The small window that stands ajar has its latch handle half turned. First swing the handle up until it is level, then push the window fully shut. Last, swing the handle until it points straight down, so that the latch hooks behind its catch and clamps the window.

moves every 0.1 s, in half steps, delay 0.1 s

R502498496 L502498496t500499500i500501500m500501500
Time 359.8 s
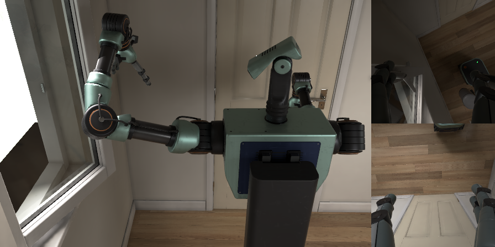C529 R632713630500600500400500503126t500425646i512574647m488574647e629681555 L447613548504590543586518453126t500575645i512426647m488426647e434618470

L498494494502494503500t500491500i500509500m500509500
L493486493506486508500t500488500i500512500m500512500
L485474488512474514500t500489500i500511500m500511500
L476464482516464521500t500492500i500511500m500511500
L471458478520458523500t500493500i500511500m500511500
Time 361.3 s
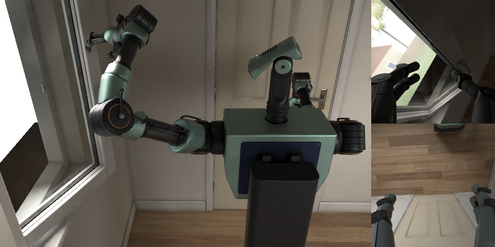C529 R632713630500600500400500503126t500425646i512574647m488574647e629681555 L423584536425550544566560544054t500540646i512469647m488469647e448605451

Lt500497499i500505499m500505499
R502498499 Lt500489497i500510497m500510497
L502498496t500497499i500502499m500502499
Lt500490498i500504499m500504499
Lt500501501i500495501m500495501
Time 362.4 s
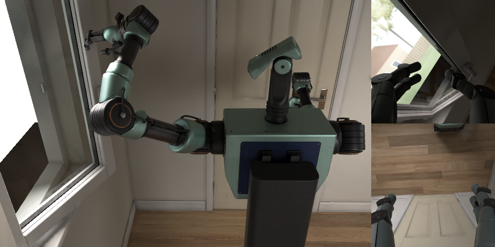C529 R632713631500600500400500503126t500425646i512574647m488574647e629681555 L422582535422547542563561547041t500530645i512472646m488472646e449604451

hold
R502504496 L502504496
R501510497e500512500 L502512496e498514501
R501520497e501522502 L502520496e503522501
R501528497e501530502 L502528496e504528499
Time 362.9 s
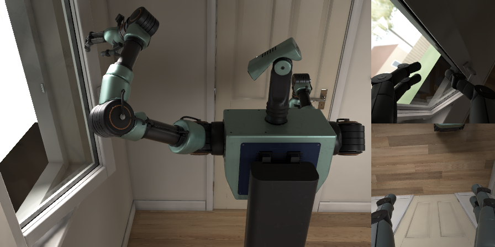C529 R632715630500600500400500503126t500425646i512574647m488574647e629682555 L422584535422547542563561548041t500530645i512472646m488472646e449605451

R503536498e501536502 L503534498e501536502
R503544498e500542500 L503542498e495546503
R503550498e501544497 L502550496e487554506
R501546497e500544500 L502548496e492550506
R501542497e500540500 L501542497e497542502
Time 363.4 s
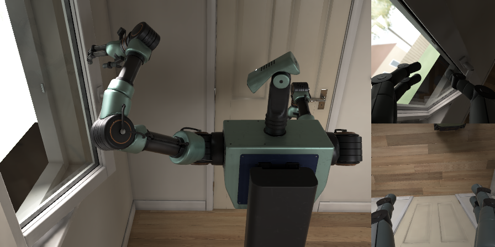C529 R632727630500600500400500503126t500425646i512574647m488574647e629693555 L423596535423547542563561547041t500530645i512472646m488472646e448617451

R501540497e500540500 L502540496e498542501
R502538496e501538502 L504536495e502538499
R503538498e501540502 L505538497e502540499
R502538499e501540502 L503536498e504538499
R502540499e501540502 L503540498e501540502
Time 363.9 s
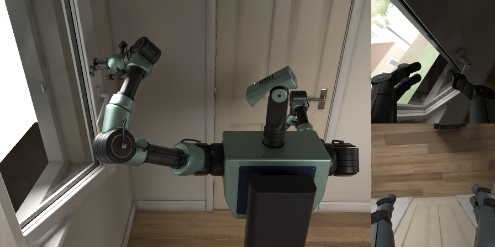C529 R632738630500600500400500503126t500425646i512574647m488574647e629704555 L423607535422547542563561547041t500530645i512472646m488472646e447628452

R501538497e500540500 L502538496e500540500
R502538496e500540500 L502538496e500540500
R501536497e501538502 L502536496e503538501
R502540496e500540500 L502540496e498542501
R502540499e500540500 L502538496e498540501
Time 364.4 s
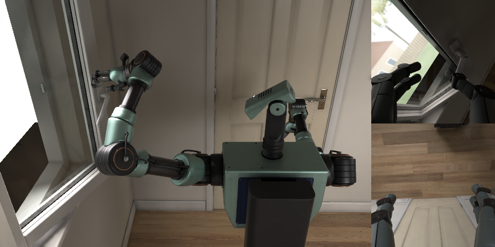C529 R632749630500600500400500503126t500425646i512574647m488574647e629715555 L423618535422547542563561547041t500530645i512471646m488471646e447639451

R502540499e501540502 L503538498e501540502
R502536499e501538502 L503536498e504538499
R502536496e500540500 L502538496e501538502
R502540496e500542500 L502540496e497542502
R501540497e500540500 L502538496e500540500
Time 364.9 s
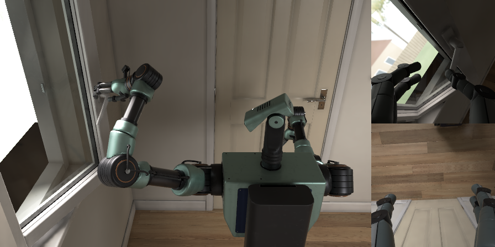C529 R632760630500600500400500503126t500425646i512574647m488574647e629725555 L423629535422547542563561547041t500530645i512471646m488472646e448649451

R502536499e501538502 L502536496e503536501
R502540499e501540502 L503540498e500542500
R503542498e500542500 L503540498e499542503
R501540497e500540500 L502538496e500540500
R501536497e500540500 L502536496e503538501
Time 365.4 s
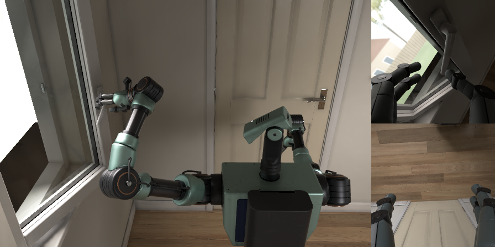C529 R632771630500600500400500503126t500425646i512574647m488574647e629736555 L423640535422547542563561548041t500530645i512471646m488472646e447661452

R501536497e501538502 L502536496e503536501
R502538499e501540502 L503538498e503538501
R502532499e501538502 L502532499e508532497
R502524499e501532504 L501524497e514524496
R502516496e501522502 L502516496e508516497
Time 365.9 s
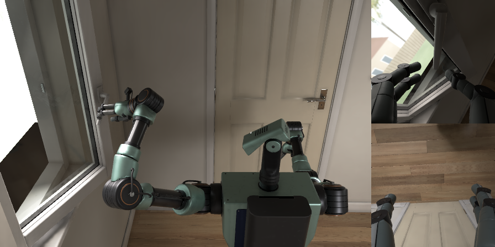C529 R632780631500600500400500503126t500425646i512574647m488574647e629747555 L422649535422547542563561547041t500530645i512472646m488472646e448670451

Le502508499
hold
hold
hold
L489504509
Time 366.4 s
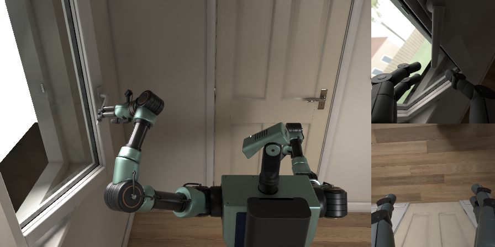C529 R632782630500600500400500503126t500425646i512574647m488574647e629750555 L422651535422547542563561547041t500530645i512471646m488472646e449672451

R502500499 L477510523502500499500
L464514533
L459514536
L458506528
L464496514499498503500
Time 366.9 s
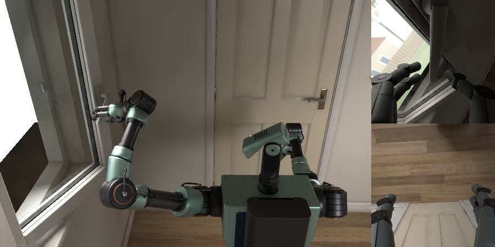C529 R632782631500600500400500503126t500425646i512574647m488574647e629750555 L414654543423547543564561548041t500530645i512471646m488471646e443677458

L473482492494500509500
L482470476485504517500
L486462468479506523500
L488458467479506526500t500495499
L490458466477508527500t500488499
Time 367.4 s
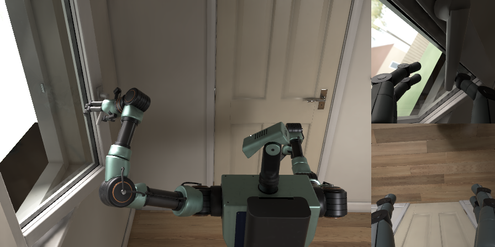C529 R632783631500600499400500504126t500425646i512574647m488574647e629750555 L408649542419543540557573538052t500541646i512471646m488471646e442677460

L493458471476510525500t500484498
R501496494 L497460478474510527500t500482498
L500460481474512527500t500480497
L500460486473512525500t500479497
L501458487473512525500t500479496
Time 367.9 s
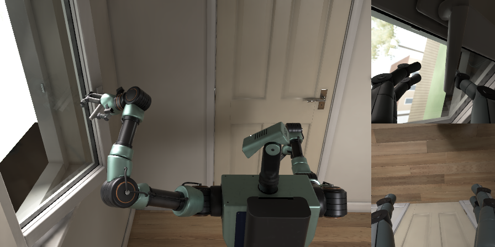C529 R632782631500600500400500503126t500425646i512574647m488574647e629750555 L407640538414533539541590513048t500537646i512471646m488471646e444675457

R502498496 L503458491471514524500t500480496
L506460494472514523500t500481495
L507462496474512519500
L507470496481510515500t500483495
Lt500484496
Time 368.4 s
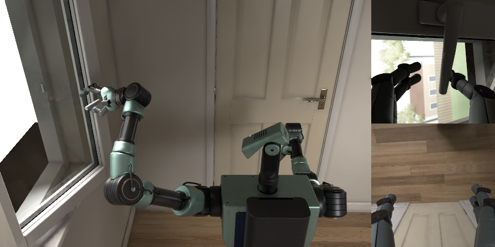C529 R631782630500600500400500503126t500425646i512574647m488574647e629750555 L406633538413527542523596486042t500530646i512471646m488471646e449670455

L506488491504502502500
L504496492508500497500
L503508493508500497500
L502522496t500482495
L503530498501500497500
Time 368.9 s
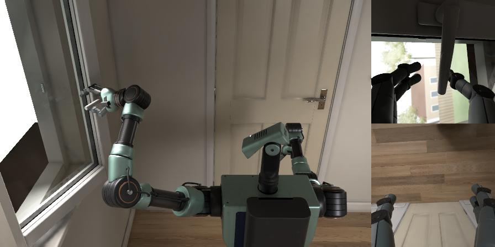C529 R632782630500600500400500503126t500425646i512574647m488574647e629750555 L406634538414525544522597488036t500525645i512471646m488471646e447673455

L511524495t500492497
L521510488t500499501i500503500m500503500
L536496481t500507503i500510500m500510500
L545486477500500500500t500502502i500503499m500503499
L543484479t500502502i500502500m500502500
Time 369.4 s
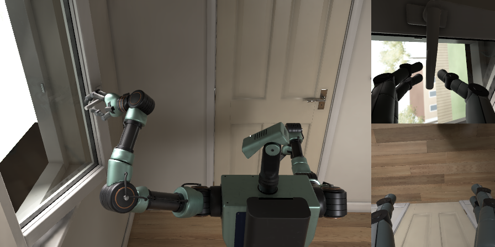C529 R632782630500600500400500503126t500425646i512574647m488574647e629750555 L411638536414526544523597488024t500518643i512476646m488476646e444677455

L532484483t500499502i500504501m500504501
L514490493t500499502i500503501m500503501
L502492499t500497500i500504500m500504500
Lt500495500i500506500m500506500
L499496496t500495500
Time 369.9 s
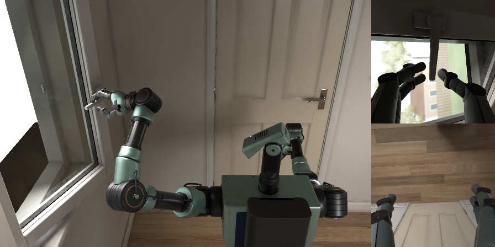C529 R632782630500600500400500503126t500425646i512574647m488574647e629750555 L416635534414526544523597488019t500516645i512480647m488480647e451671449

Lt500496500i500505500m500505500
Lt500497500i500506500m500506500
Li500506500m500506500
Lt500498499i500502499m500502499
Lt500494498i500505498m500505498
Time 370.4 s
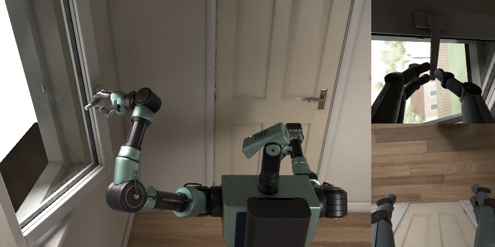C529 R632782630500600500400500503126t500425646i512574647m488574647e629750555 L416635534414526544523597488005t500511645i512488647m488488647e451671449

L499498498t500500501i500502500m500502500
L496498501t500502501
L492498503t500503501
L491500504
L492500506498498501500
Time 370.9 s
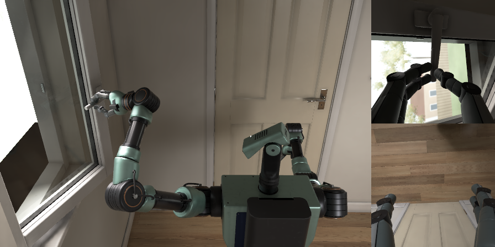C529 R632782630500600500400500503126t500425646i512574647m488574647e629750555 L414635534414526544523597488003t500510646i512491647m488491647e450672450

L488498508498496501500
L481496510500494500500
L472496516499492498500
L457498526499488498500
L446498531501484497500
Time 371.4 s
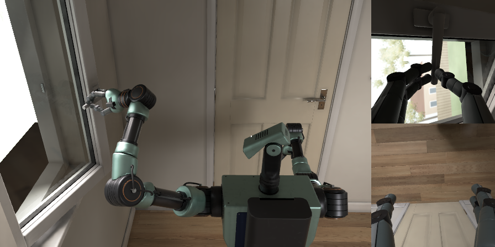C529 R632782630500600500400500503126t500425646i512574647m488574647e629750555 L409635538412527539524596488004t500512646i512491647m488491647e449670454

L434498534501480497500
L427498534498478497500
L427498531498478497500t500499500
L429498528501480497500t500499500
L435496521501482497500
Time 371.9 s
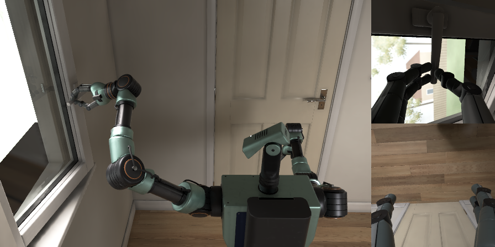C529 R632782631500600500400500503126t500425646i512574647m488574647e629750555 L391635547407531522530595492003t500511645i512491647m488491647e449663467

L442496517501484497500
L448496513500486500500
L456496510500488500500
L464496507500490500500
L472496504502492499500
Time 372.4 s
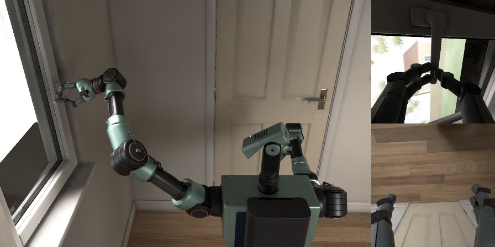C529 R632782630500600500400500503126t500425646i512574647m488574647e629750555 L376635551406533509533594496002t500510645i512491647m488491647e450657480

L478496503502494499500
L486496500500496500500
L494496499
hold
L502498496
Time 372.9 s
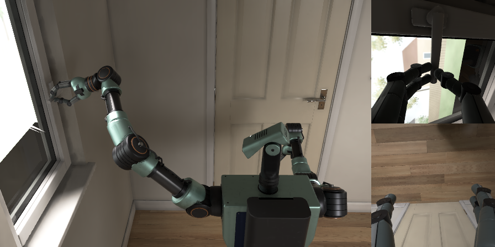C529 R632782630500600500400500503126t500425646i512574647m488574647e629750555 L371635552406534505534594498002t500510645i512491647m488491647e451656486

hold
L502498496500498500500
L499498498
L494496499500498500500
L490496499500498500500
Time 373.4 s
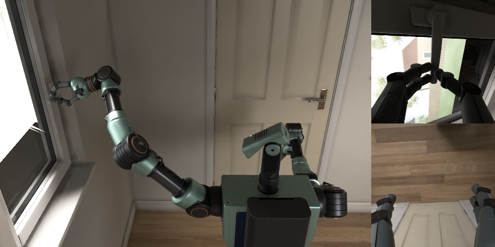C529 R632782630500600500400500503126t500425646i512574647m488574647e629750555 L371635552406534504534594498002t500510645i512491647m488491647e452656486

L490498499500496500500
L490498499
L490498499500498500500
L502498496
hold
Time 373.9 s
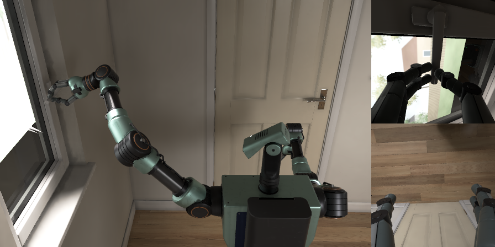C529 R632782630500600500400500503126t500425646i512574647m488574647e629750555 L369634553406534502534594498003t500511646i512491647m488491647e452655489

hold
L501498497
hold
Lt500501500
hold
L499504498504500499500
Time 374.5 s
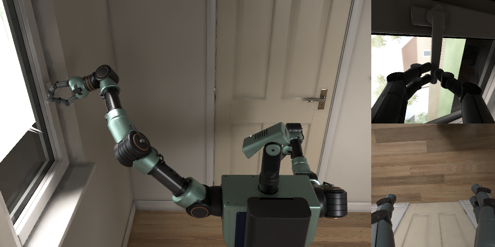C529 R632782630500600500400500503126t500425646i512574647m488574647e629750555 L369635553406534502534594499003t500511645i512491647m488491647e452655489

L494514499512498499500
L490530499520496501500
L486546504526496500500
L482554509532496498500
L482554512536494496500m500506498
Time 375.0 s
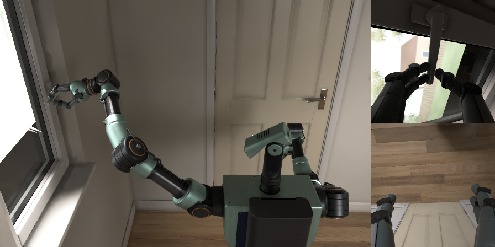C529 R633782630500600500400500503126t500425646i512574647m488574647e629750555 L369639553405532505532594514007t500511645i512487648m488486648e448659486

L484552515537494495500i500505498m500507498
L485550517537494495500i500506499m500507498
L484546520537494495500i500506499m500507498
L487544523539494493500i500506499m500507498
L488542525539494493500t500499499i500503499m500505498
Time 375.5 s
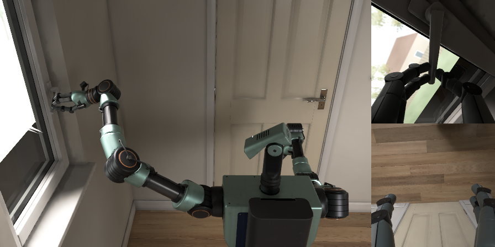C529 R632782630500600500400500503126t500425646i512574647m488574647e629750555 L369647556405530510531583547006t500511645i512488647m488488647e442667483

L489542527539494493500t500496499i500504499
L491540530539496493500t500495498
L492538532536496493500m500506498
L492534532536496493500i500505499
L493530533538496492500t500499500m500507498
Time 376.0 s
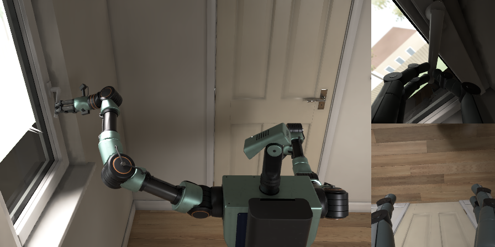C529 R632782630500600500400500503126t500425646i512574647m488574647e629750556 L369654561405528515530560574003t500507644i512487646m488487647e438673483

L493530536538498492500m500508497
L493528536535498491500
L493524536537498490500
L494520538537498490500
L494518535533498492500
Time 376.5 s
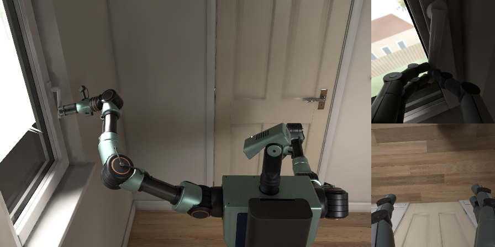C529 R632782630500600500400500503126t500425646i512574647m488574647e629750556 L369658567406527521529530591003t500507644i512487646m488487647e437675485

L494514530526500495500
L493512526518502495500
L493512522516502495500t500501500
L493510519511502495500
L493510519509502496500
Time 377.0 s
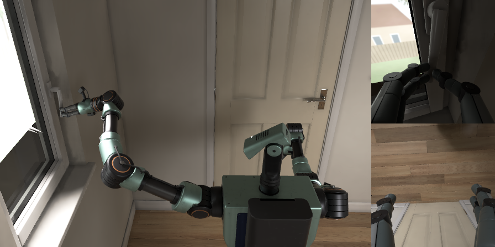C529 R632782630500600500400500503126t500425646i512574647m488574647e629750556 L369659572406526524527509596003t500507644i512487646m488487647e437675486

L493508519509502496500
L493508519509502496500
L495508518508502497500
L495508518508502497500
L495508518508502497500i500507498
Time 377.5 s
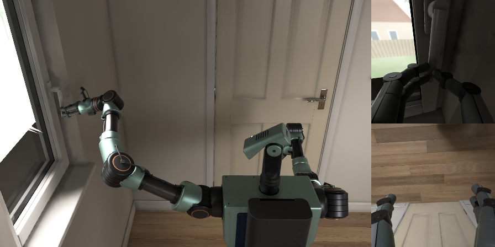C529 R632782630500600500400500503126t500425646i512574647m488574647e629750556 L369659574407525526527501596004t500508644i512487646m488487647e437675487

L494506516506502498500
L494506513504502499500
hold
Li500507498
L495506511
hold
L497504502497504499500
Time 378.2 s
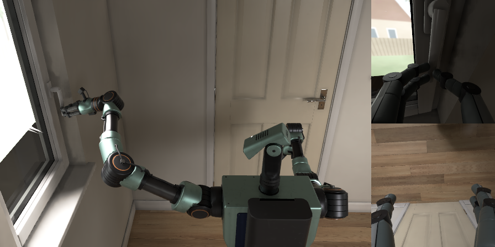C529 R632782630500600500400500503126t500425646i512574647m488574647e629750556 L369659575407524527526496596003t500508644i512487646m488488647e437675487

L499500491494504499500
L518494481494502499500i500503499m500503499
L553484475i500499501m500497501
L580476469497500499500t500504500i500494501m500493501
L594472469t500514501i500485501m500486501
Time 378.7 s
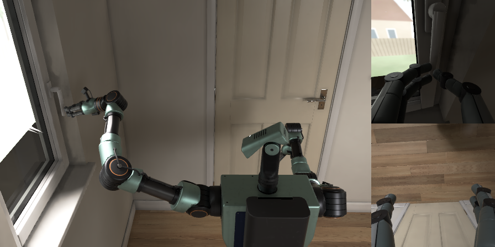C529 R631782631500600500400500504126t500425646i512574647m488574647e629750555 L376658572407526527528499596002t500508644i512489646m488490646e436677484

L597474472t500522501i500479500m500480500
L595478478t500526501i500475500m500476500
L590482481i500484500
L586484481m500490500
L573486483t500504500
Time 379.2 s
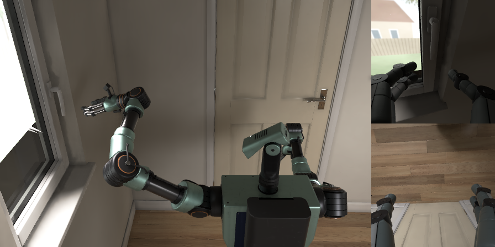C529 R632782630500600500400500503126t500425646i512574647m488574647e629750555 L400652566407526527528500596056t500536645i512463646m488464647e443667477

L552488487
L529494493
L509498496
hold
hold
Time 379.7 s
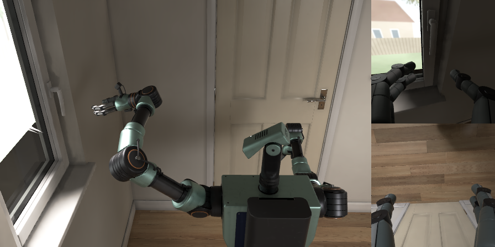C529 R632782630500600500400500503126t500425646i512574647m488574647e629750555 L409651564407526527528500596059t500539645i512462646m488462647e451659473

hold
hold
hold
L503494498
hold
hold
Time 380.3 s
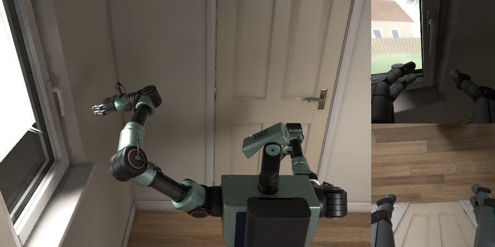C529 R632782630500600500400500503126t500425646i512574647m488574647e629750555 L409651564407526527528500596059t500539645i512462646m488462647e451659473

L502498496
hold
hold
hold
hold
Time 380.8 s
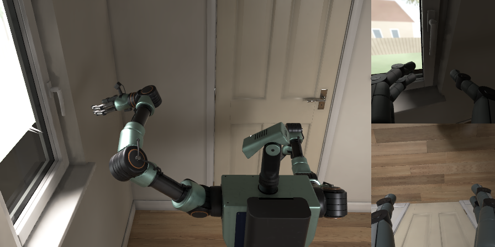C529 R632782630500600500400500503126t500425646i512574647m488574647e629750555 L409651564407526527528500596059t500539645i512462646m488462647e451658473

hold
hold
hold
hold
hold
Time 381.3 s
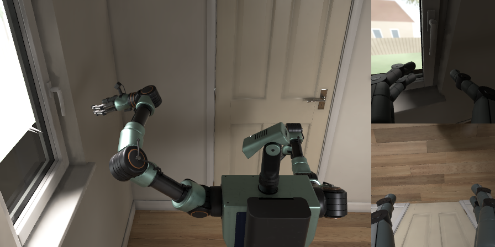C529 R632782630500600500400500503126t500425646i512574647m488574647e629750555 L409651564407526527528500596059t500539645i512462646m488462647e451658473

done
